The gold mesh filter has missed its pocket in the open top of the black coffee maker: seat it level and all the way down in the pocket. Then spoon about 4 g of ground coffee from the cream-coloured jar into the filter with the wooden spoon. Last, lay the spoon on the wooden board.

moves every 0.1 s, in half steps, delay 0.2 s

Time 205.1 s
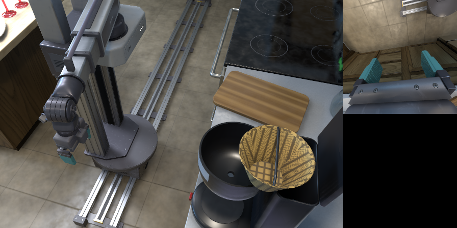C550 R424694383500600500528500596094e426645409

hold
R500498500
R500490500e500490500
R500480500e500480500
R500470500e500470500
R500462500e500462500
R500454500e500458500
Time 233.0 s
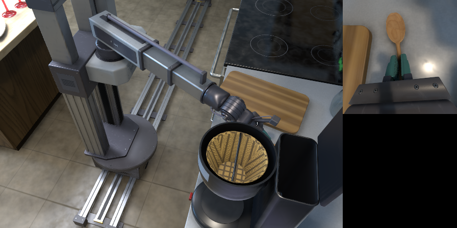C550 R583706397568571479471500404010e532672425

R500494500e500494500
R500484500e500484500
R500474500e501474499
R500464500e500464500
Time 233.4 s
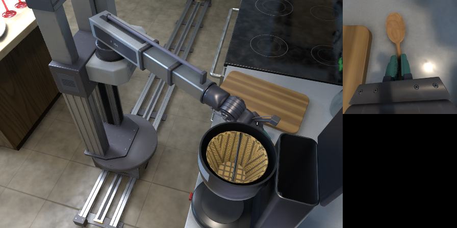C550 R583705397568571479471500404010e532670425

R500456500e500458500
R500448500e497456500
R500442500e496454501
R500444500e496456501
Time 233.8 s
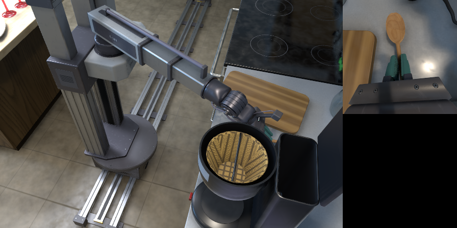C550 R583696397568570479471500404010e532662425

R500446500e497456500
R500448500e500456500
R500446500e500456500
R500446500e500456500
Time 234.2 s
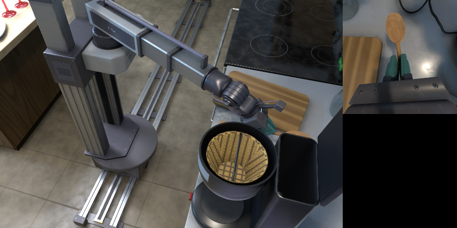C550 R583687397569569479471500404010e532652425

R500446500e500454500
R500448500e500456500
R500448500e500454500
R500448500e500456500
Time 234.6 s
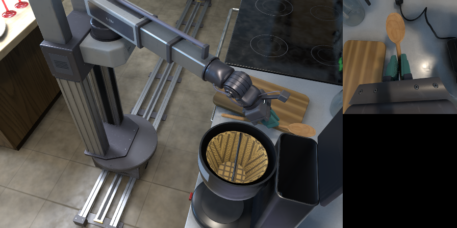C550 R583677397569569479471500404010e532642425

R500448500e500456500
R500446500e499456501
R500448500e500456500
R500446500e500456500
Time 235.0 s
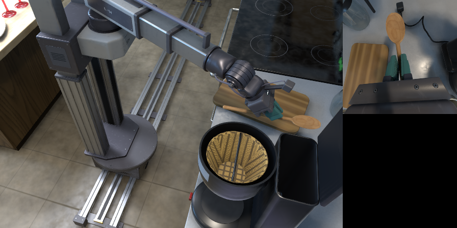C550 R583667397569569479471500404010e532632425

R500446500e500456500
R500448500e500456500
R500448500e500456500
R500448500e500456500
